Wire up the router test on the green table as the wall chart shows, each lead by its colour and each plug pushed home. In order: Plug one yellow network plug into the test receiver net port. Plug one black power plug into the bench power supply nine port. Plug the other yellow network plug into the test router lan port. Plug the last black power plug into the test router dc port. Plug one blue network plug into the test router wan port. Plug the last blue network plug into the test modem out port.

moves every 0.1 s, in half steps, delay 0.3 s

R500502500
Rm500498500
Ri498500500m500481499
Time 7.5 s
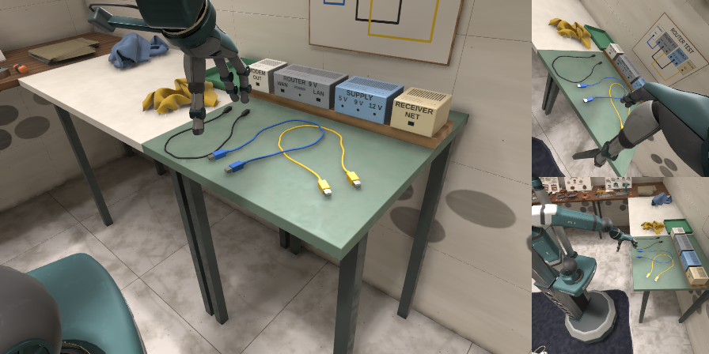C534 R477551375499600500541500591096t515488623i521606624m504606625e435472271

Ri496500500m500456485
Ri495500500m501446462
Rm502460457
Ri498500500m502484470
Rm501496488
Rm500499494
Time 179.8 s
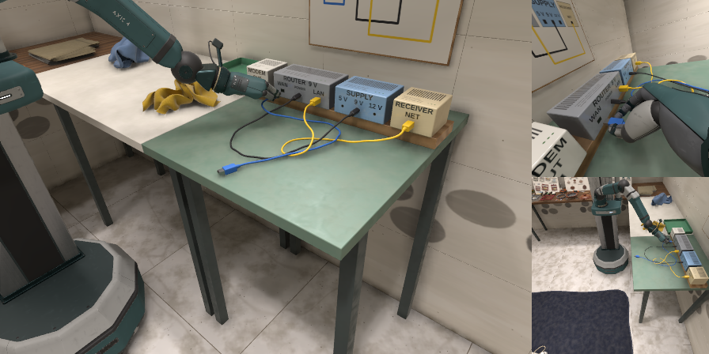C534 R496589482554556563575501434004t516534624i516559625m507545563e380502459

R506500508508502494500
R501502506513504489500
R501502506513504489500
R501502504508502492500
R501500502505502495500
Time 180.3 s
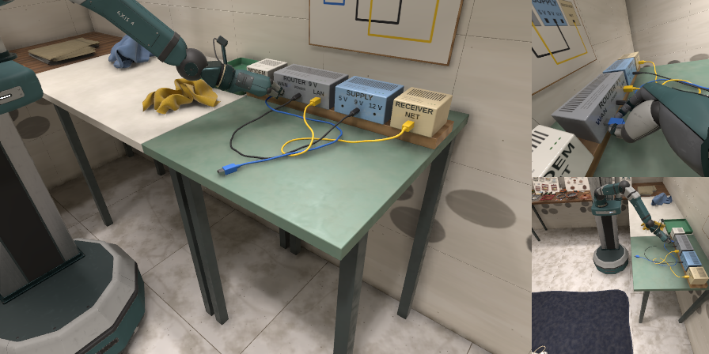C534 R499588485554555564575502434004t516534624i516559625m507545563e381504460

hold
hold
hold
hold
Rt503519493i504479491
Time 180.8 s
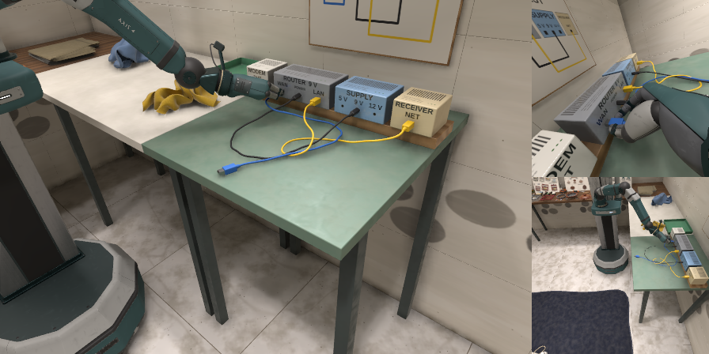C534 R499588485559547566574502433004t515534624i516559625m507545563e381506461

Rt504526489i505473487
R502498507
R505498512t503526489i502472486
R507498514500498500500
R509500514
R508498516
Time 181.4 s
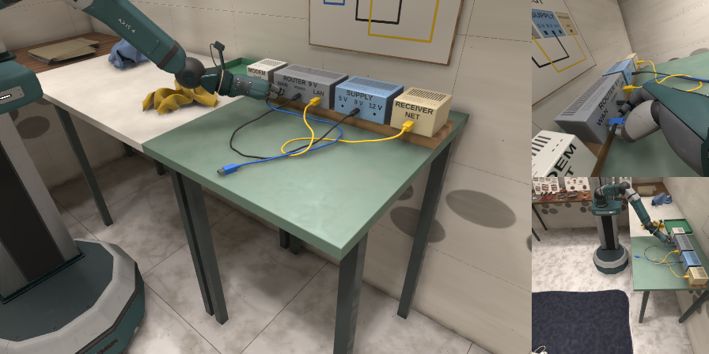C534 R499588486559547566574502433002t515535623i517559625m507545563e381506461

R510500519499498498500
R512500519
R511500521500498500500
R511500521500498500500
R508500518
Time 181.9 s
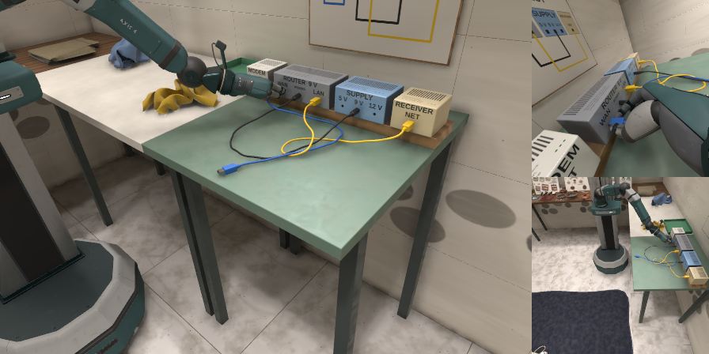C534 R500588487558547566574502433002t514535623i517559625m507545563e382507461

hold
hold
hold
hold
hold
R502500511
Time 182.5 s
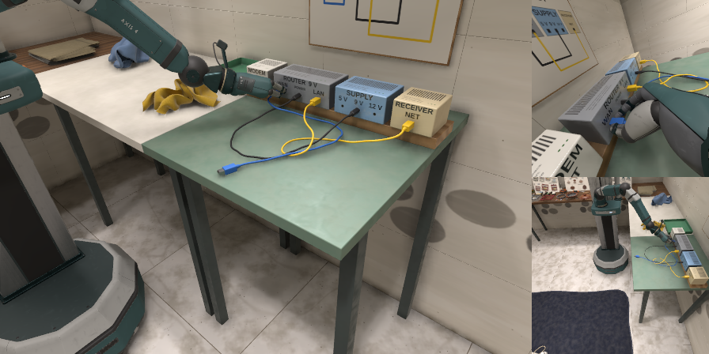C534 R500588488558547567575502434002t514535623i517559625m507545563e382508462

R499500504500500498500
R496500501
R494500501500500500500
hold
R494498501
Rt502526489i504472487
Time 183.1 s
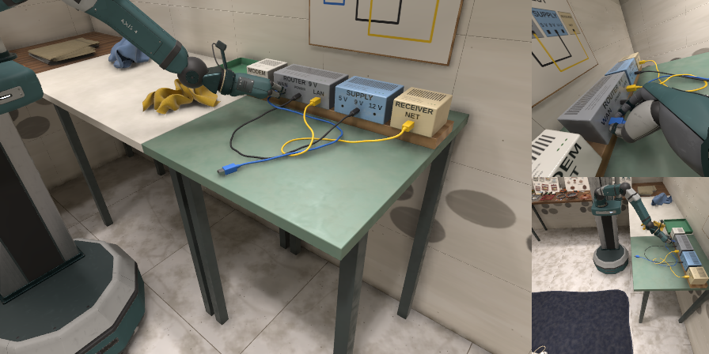C534 R500588487558547566574502433002t515535623i517559625m507545563e382507461

R496498501
hold
hold
Rt502520492i504479491
Rt500507498i501493498
R496498501t500499500i499501500
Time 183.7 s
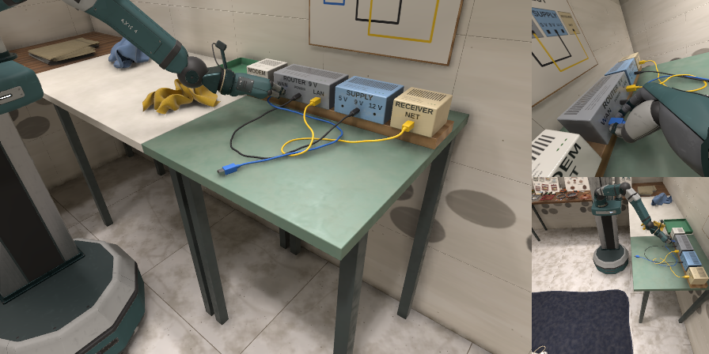C534 R500588487558547566574502433002t515535623i516559625m507545563e382507461

R494498499t500497500i499503500
R490498491t500495500i500504500
R483496484500502500500t500491500i500508499m500499505
R475492475500504500500m500499504
R469486468500504500500i500504500m500498507
R466476463500504500500t500499501m499500506
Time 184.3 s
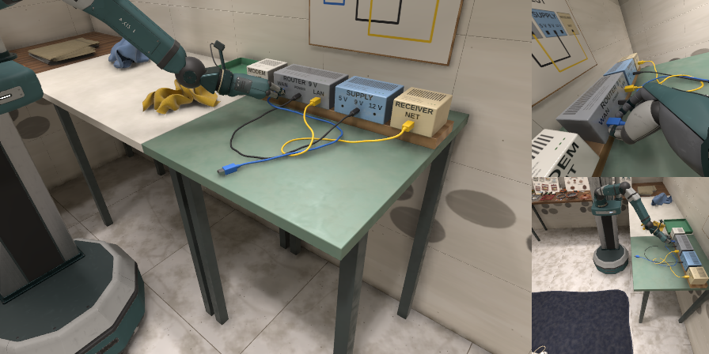C534 R498588486559547566574502433009t515530624i516564626m507545563e381506461

R466462461500506500500m499500506
R471458466m500500502
R477460476500504500500m500500502
R485470484
R490480489
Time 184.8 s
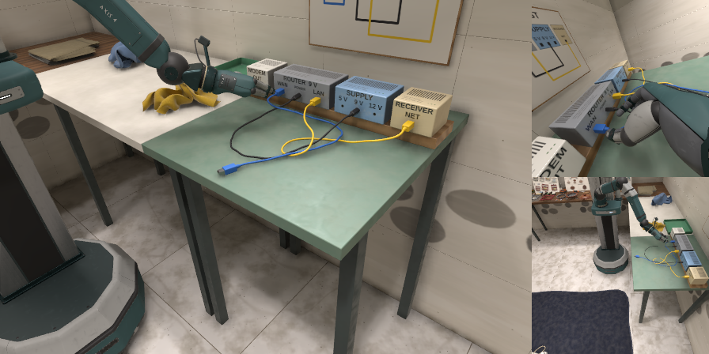C534 R490581477561547564571502430017t515524625i516570625m506543573e378496457

hold
R498498500
hold
hold
hold
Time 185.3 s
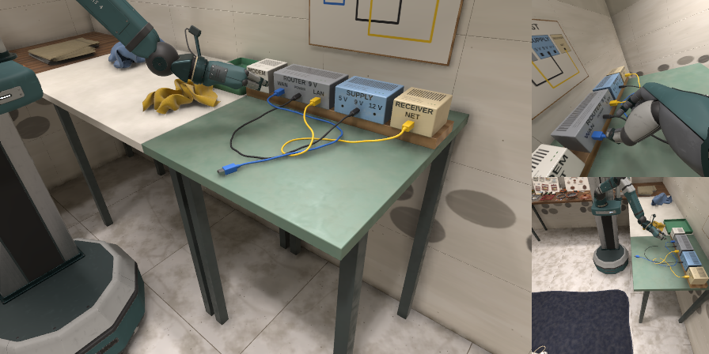C534 R487576474562547563570502429017t515525625i516570625m506543574e374489456

B503500500
B512500501
B525500501
B538500502
B549500503
B557500503
B563500504
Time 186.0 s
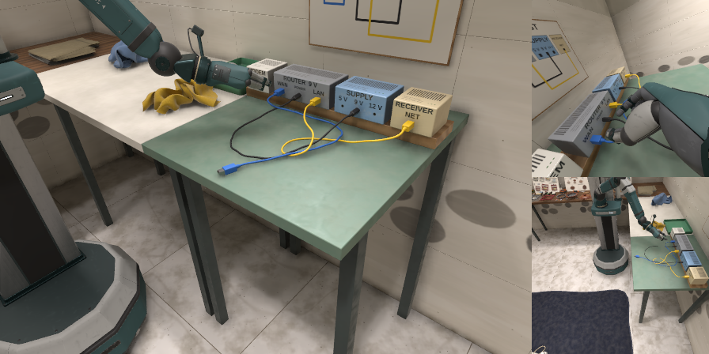C534 R491576471562547563570502429017t515525625i516570625m506543574e378489453

B566500504
B565500504
B562500504
B555500504
B547500503
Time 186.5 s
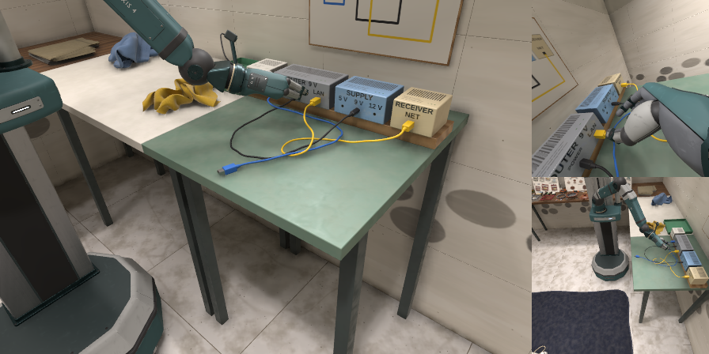C534 R513576453561547563571502430017t515525625i516570625m506543574e400489433

B536500502
B524500502
hold
hold
hold
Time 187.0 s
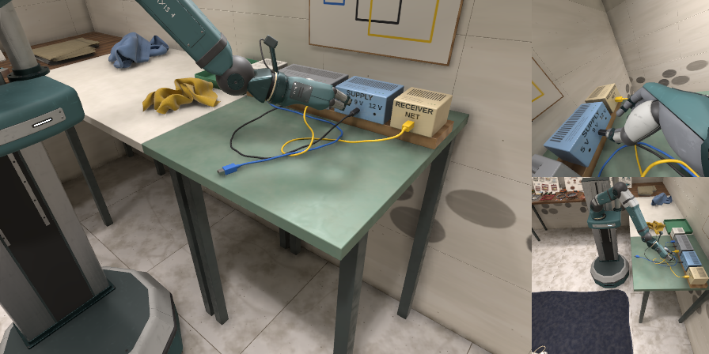C534 R533576437561547564572502431017t515525625i516570625m506543574e420489416

hold
hold
hold
hold
R493498496486494507500t500499500
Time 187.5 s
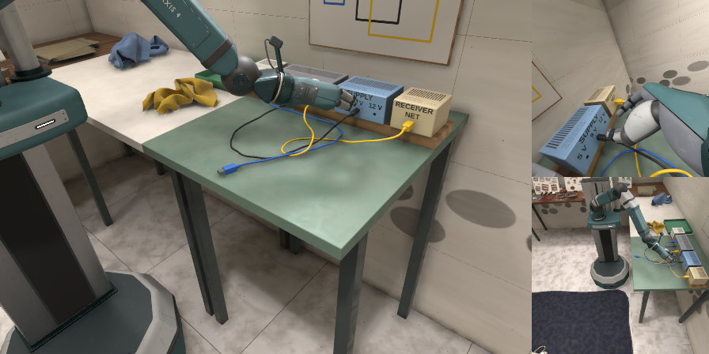C534 R535576436561547564572502431017t515525625i516570625m506543574e422489415

R483496494470488515500
R475490492457480523500
R469492492450474527500i499500500
R469492492448468528500
R469494492449464531500
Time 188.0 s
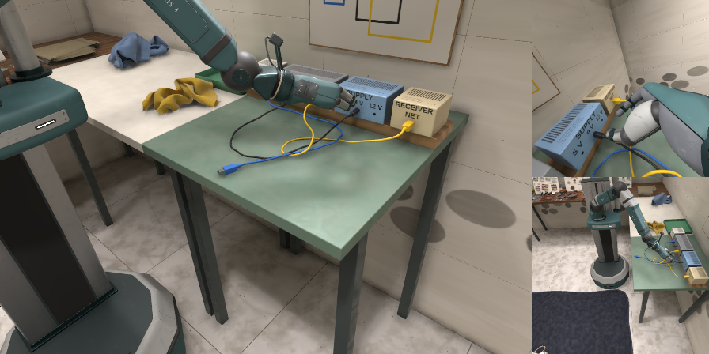C534 R533576435555556561575499434017t515524625i516570625m506543574e420486415

R471494493452462529500
R469496492454458530500
R471494493458456531500
R469496492459454531500
R468498494463450532500
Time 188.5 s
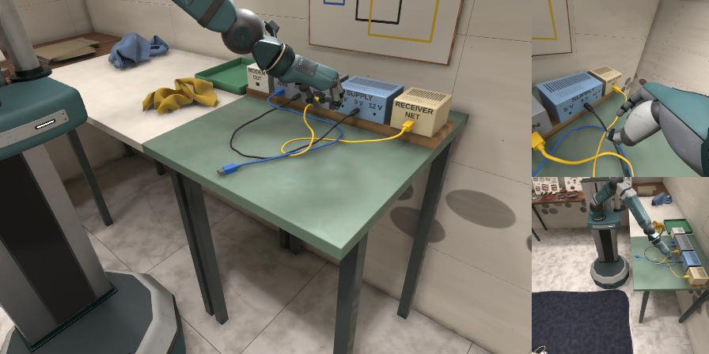C534 R524576432522590539591495460018t515524625i515570625m506543574e415478414

R470500495466448531500
R470500495470448532500
R469500492472446532500
R467502492475444533500
R466502494480444532500
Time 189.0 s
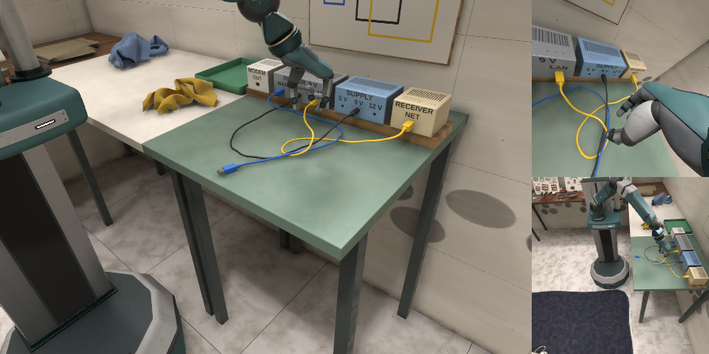C534 R514576429485599506599515501018t515524625i515570625m506543574e415479414

R466504494482442533500
R465502492486442534500
R465502492490442533500
R465502492492440533500
R465504492496440534500
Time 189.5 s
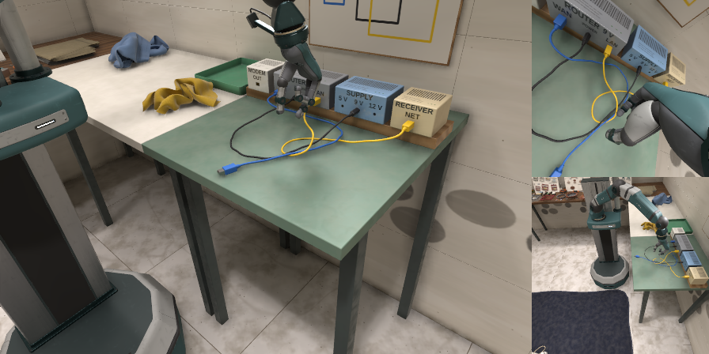C534 R505576426464589472579546541018t515524625i515570625m506543574e420486416

R463504491500442535500
R461502491502442535500
R461502491506442536500
R462502489509442537500
R462502489513444538500
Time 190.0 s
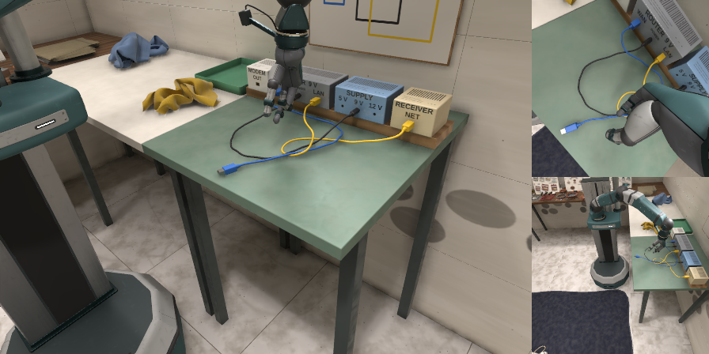C534 R495576423462575446531565569018t515524625i515570625m506543574e424494418

R462502489515446539500
R462502489519448540500
R462508487521450540500
R462514487525452539500
R463528485529454540500
